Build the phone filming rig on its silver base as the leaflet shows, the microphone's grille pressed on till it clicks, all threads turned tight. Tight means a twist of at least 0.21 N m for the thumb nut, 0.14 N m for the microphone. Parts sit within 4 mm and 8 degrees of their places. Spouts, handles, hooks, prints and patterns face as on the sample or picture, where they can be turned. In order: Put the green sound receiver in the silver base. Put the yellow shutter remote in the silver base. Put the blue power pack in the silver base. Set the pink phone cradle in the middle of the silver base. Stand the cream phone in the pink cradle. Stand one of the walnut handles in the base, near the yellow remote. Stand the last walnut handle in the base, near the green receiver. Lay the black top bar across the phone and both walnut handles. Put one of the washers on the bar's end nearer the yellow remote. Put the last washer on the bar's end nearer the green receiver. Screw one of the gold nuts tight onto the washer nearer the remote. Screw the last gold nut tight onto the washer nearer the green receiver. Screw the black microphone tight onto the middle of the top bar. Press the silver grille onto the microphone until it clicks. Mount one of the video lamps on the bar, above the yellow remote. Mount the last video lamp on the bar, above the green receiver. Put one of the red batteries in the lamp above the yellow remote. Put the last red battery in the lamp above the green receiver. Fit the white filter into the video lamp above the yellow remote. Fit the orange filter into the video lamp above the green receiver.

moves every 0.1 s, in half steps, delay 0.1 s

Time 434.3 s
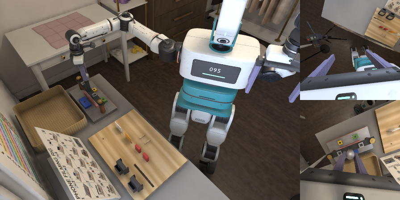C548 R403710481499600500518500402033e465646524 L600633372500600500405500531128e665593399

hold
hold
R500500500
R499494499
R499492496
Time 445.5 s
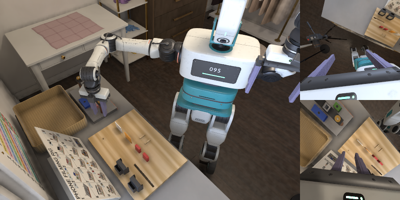C548 R437713412500600500599500483040e444657486 L600633372500600500405500531128e665593399

R536518428500464500500
R536518428500464500500
R536520428500464500500
R538520430500464500500e502514431
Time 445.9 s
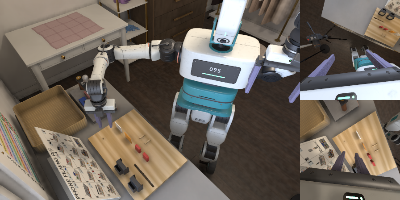C548 R446718396500600501599500511040e443663469 L600633372500600500405500531128e665593399

R536518428499464499500
R536516428497464500500
R536520428499464501500
R536520428499466501500
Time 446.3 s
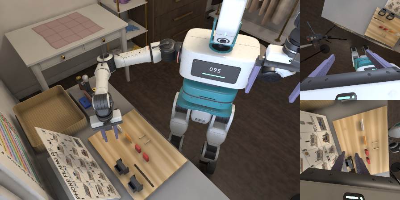C548 R454722380500600500592500538040e446666454 L600633372500600500405500531128e665593399

R536520428500466500500
R536526431499466499500
R532534438497468500500
R523544455499476501500
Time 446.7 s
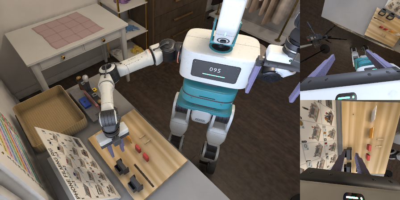C548 R462728365500600500580500560040e451669439 L600633372500600500405500531128e665593399

R514550472499486501500
R506546489
R501534496
R500518500499500499500
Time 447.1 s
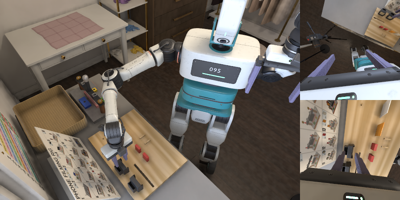C548 R464737361500600500576500565040e454673436 L600633372500600500405500531128e665593399

hold
R500500500500500500500
hold
hold
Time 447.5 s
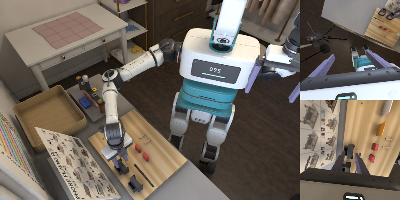C548 R464738361500600500576500565040e454673436 L600633372500600500405500531128e665593399

hold
R497510500500500500495
R497520500
R500526500
R500524500
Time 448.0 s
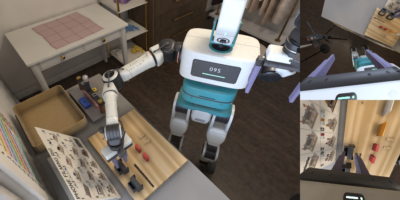C548 R463741361500600500576500565035e454674436 L600633372500600500405500531128e665593399

R500522500
R500518500
R500512500
hold
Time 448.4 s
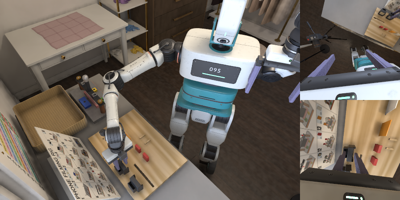C548 R463745361500600500576500565035e454676436 L600633372500600500405500531128e665593399

hold
hold
R500498500500502500483
hold
R500500500500500500500
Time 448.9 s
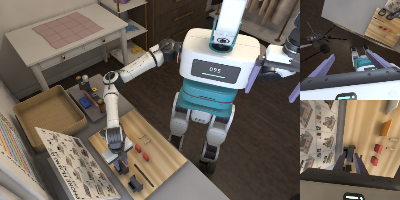C548 R464745361500600500576500565035e454676436 L600633372500600500405500531128e665593399

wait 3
R500500500500500500495
hold
hold
R500488500
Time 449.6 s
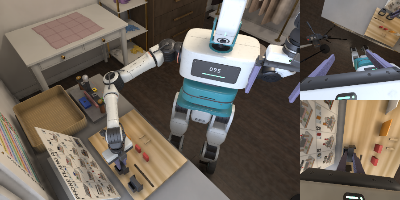C548 R464745361500600500576500565021e454676436 L600633372500600500405500531128e665593399

R499474501
R499460501
R496450507
R481440527
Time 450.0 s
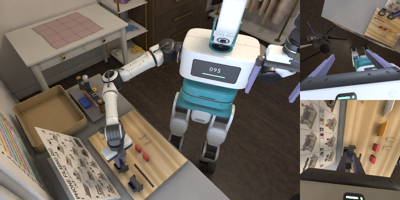C548 R463737362500600500576500565021e453673437 L600633372500600500405500531128e665593399

R465438550
R451452570
R444472583
R442482587
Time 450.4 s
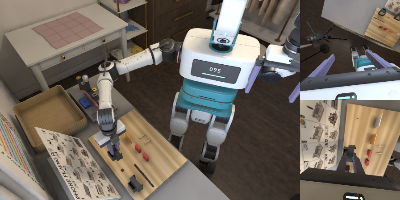C548 R453727376500600499576501565021e446668451 L600633372500600500405500531128e665593399

R441482588
R441482588
R440482587
R441482586
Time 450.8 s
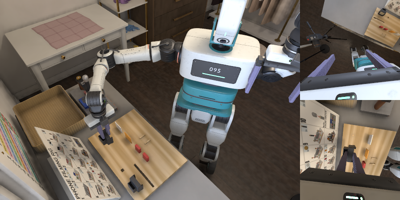C548 R440723395500600499576501565021e443663471 L600633372500600500405500531128e665593399

R440482587
R441482588
R441482588
R440482587
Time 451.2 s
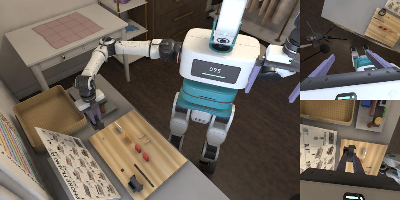C548 R426719415500600499576500565021e445656488 L600633372500600500405500531128e665593399

R440482587
R441482586
R441482588
R441482588e518484541
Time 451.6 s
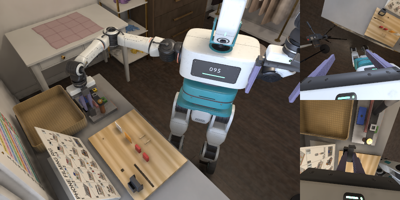C548 R413715434500600500576500565021e449651500 L600633372500600500405500531128e665593399

R441480588e517488534
R440480587e515492530
R440482587
R440482587
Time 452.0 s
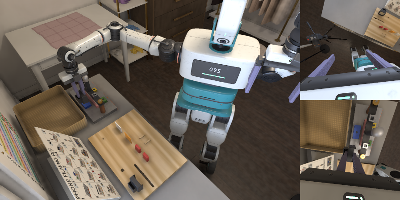C548 R400711453500600499576500565021e452648507 L600633372500600500405500531128e665593399

R441482588
R442482587
R442482587
R451480587
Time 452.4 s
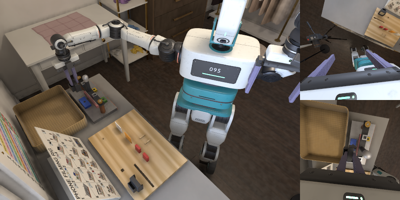C548 R387707473500600499576500565021e453647508 L600633372500600500405500531128e665593399

R465482584
R498484572
R528486557e531490548
R539498543
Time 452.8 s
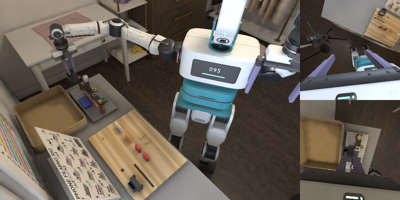C548 R385704489500600500576500565021e456646513 L599633372500600500405500531128e665593399

R538512533
R528526520
R515534510
R506536503
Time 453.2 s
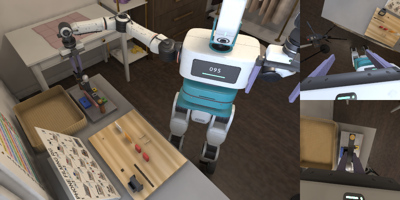C548 R391709494500600500576500565021e462645520 L600633372500600500405500531128e665593399

R500530500
R500516500
hold
hold
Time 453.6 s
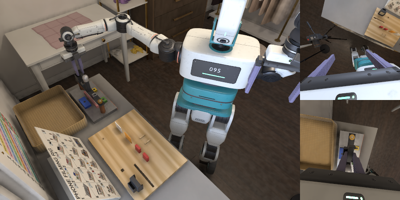C548 R391713494500600500576500565021e462646521 L600633372500600500405500531128e665593399

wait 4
R500502500
R503504500
R503508500499500501500
R500508500
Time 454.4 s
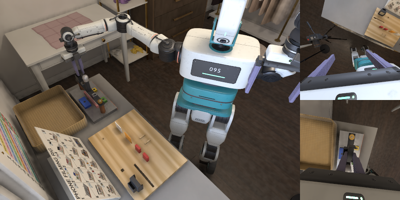C548 R392714494500600500576500565021e462646521 L600633372500600500405500531128e665593399

R500508500
R500508500
R500508500
R500508500
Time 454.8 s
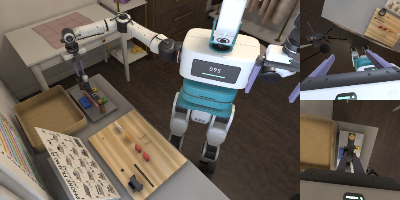C548 R392716494499600500576501565021e462646521 L600633372500600500405500531128e665593399

R499510499
R499510499
R499508499
R499508499
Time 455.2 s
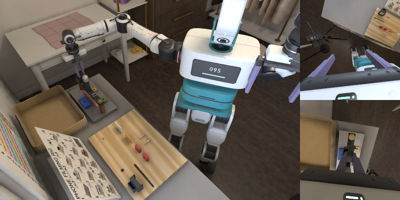C548 R392718494500600500576500565021e462646521 L600633372500600500405500531128e665593399

R499506499
hold
hold
R500502500500500500514
hold
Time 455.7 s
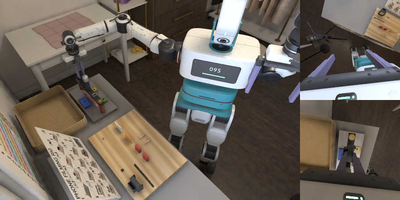C548 R392719494500600500576500565021e462646521 L600633372500600500405500531128e665593399

hold
hold
hold
hold
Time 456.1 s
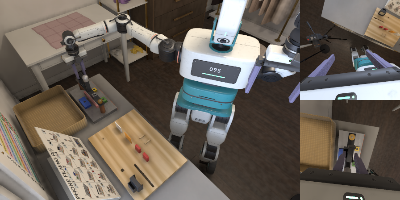C548 R392719494500600500576500565035e462646521 L600633372500600500405500531128e665593399

R500496500
R500482500
R499466499
R496450487
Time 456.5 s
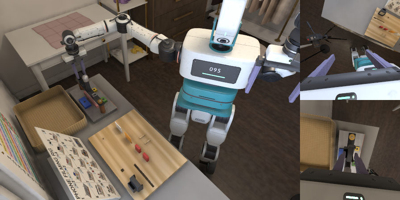C548 R392716494500600500576500565035e462646521 L600633372500600500405500531128e665593399

R490442470e485502481
R482462439
R477488411
R496506398
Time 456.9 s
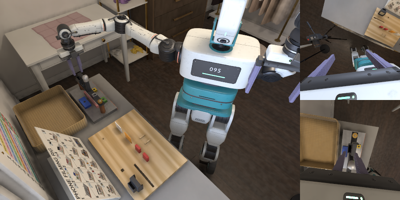C548 R389707484500600500576501565035e456647513 L600633372500600500405500531128e665593399

R521512398
R544512404
R558514410
R562514412
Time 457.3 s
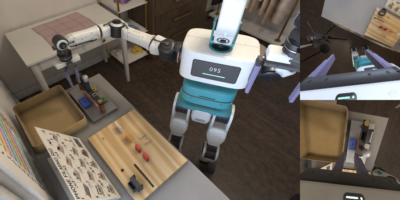C548 R395709462500600500576500565035e453647509 L600633372500600500405500531128e665593399

R562512412
R562512412
R562512412
R562514412
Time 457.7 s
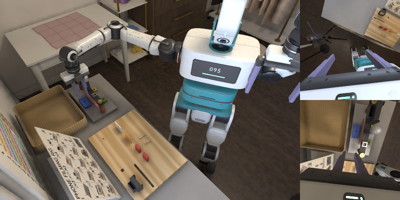C548 R409712443499600500576500565035e451649504 L600633372500600500405500531128e665593399

R560514413
R562512412
R562512412
R562512412
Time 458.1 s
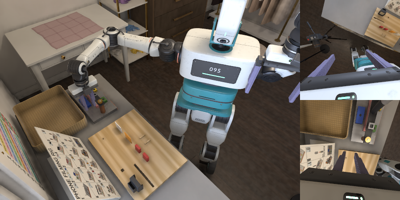C548 R422715424499600500576500565035e446654493 L600633372500600500405500531128e665593399

R559512412
R561512410
R562514412e490520418
R562512412e497520419
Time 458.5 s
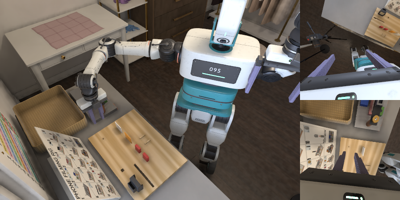C548 R436718404500600500576500565035e443660476 L600633372500600500405500531128e665593399

R561510410e501520415
R562516414e508524411
R560512413e514520411
R562512412
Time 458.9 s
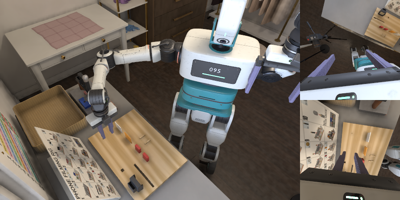C548 R448720387500600500576500565035e444664461 L600633372500600500405500531128e665593399

R562512412
R561512410
R562514412
R562514412
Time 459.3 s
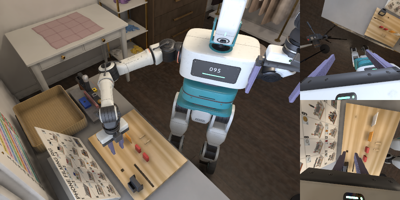C548 R464723365500600500576500565035e453668436 L600633372500600500405500531128e665593399

R560512413
R558518416
R552526424
R537538447
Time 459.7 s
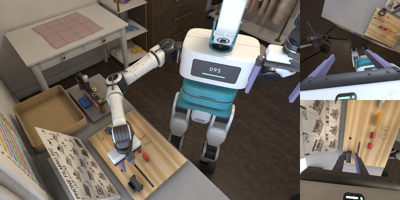C548 R475726349500600501576500565035e462668422 L600633372500600500405500531128e665593399

R522548468
R509548486
R503536494
R499520499
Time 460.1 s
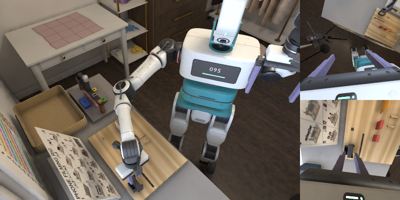C548 R481736340500600500576500565035e470672414 L600633372500600500405500531128e665593399

R499506501500498500500
hold
R500500500
hold
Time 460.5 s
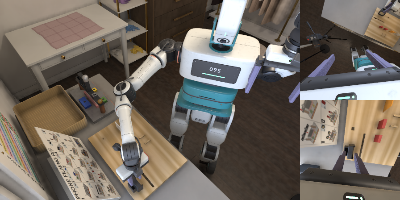C548 R481738340500600500576500566035e470672414 L600633372500600500405500531128e665593399

hold
R500510500
R499520501
R499524501
R499524501
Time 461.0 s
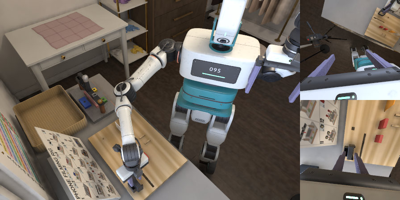C548 R481741340500600500575500566035e470674415 L600633372500600500405500531128e665593399

R501524501
R501520501
R500510500
hold
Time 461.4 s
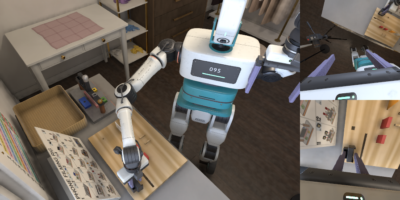C548 R481745341500600500575500566035e471676415 L600633372500600500405500531128e665593399

hold
R501500499500500500483
hold
hold
hold
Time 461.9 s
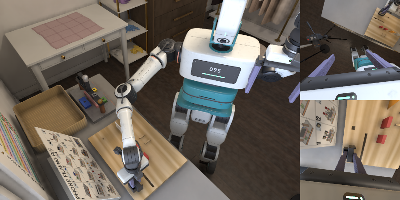C548 R481746340500600500576500566021e471676415 L600633372500600500405500531128e665593399

R500498500500500500495
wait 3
R500488500
R499476501
R499462501
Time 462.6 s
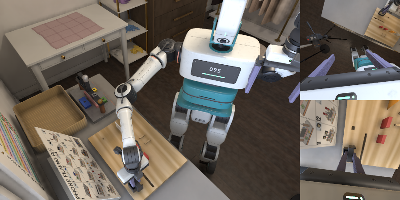C548 R481744340500600500575500566021e470675415 L600633372500600500405500531128e665593399

R497452506
R488442525
R477438545
R465450567
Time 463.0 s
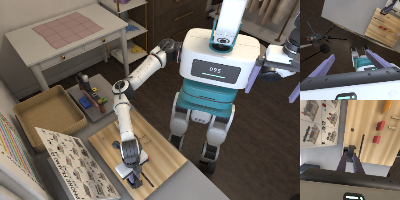C548 R479733344499600500576501566021e464670420 L600633372500600500405500531128e665593399

R455468583
R452480591
R454482590
R454482590
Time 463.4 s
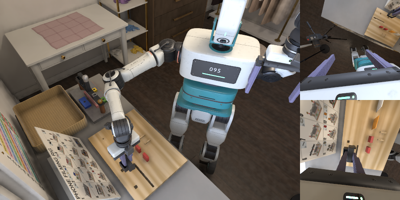C548 R470725362499600499575501566021e452668437 L600633372500600500405500531128e665593399

R452480591501502499500
R452480591
R454482590
R454482590
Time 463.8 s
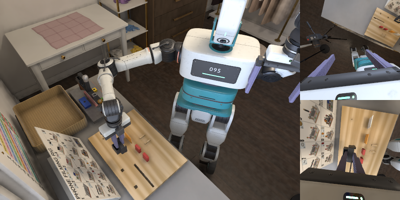C548 R459721382500600499576501565021e445665458 L600633372500600500405500531128e665593399

R454480590
R454478590
R454480590
R454482590
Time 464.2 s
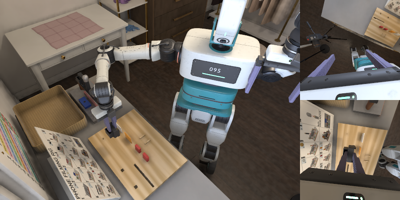C548 R449717402500600499576500565021e443659479 L600633372500600500405500531128e665593399

R452480589
R452480589
R454480590
R454480590
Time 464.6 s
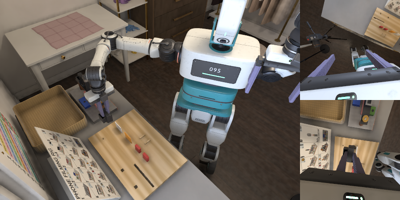C548 R438713421500600499576500565021e448652498 L600633372500600500405500531128e665593399

R454480590e533476568
R452480589e536482566
R452480589
R454480590
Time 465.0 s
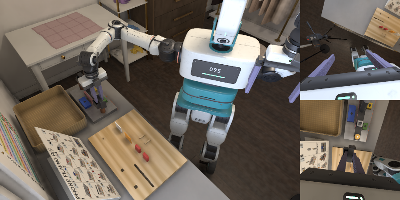C548 R428708441500600499576500565021e456647513 L600633372500600500405500531128e665593399

R454480590
R454486587
R458496580
R468516559
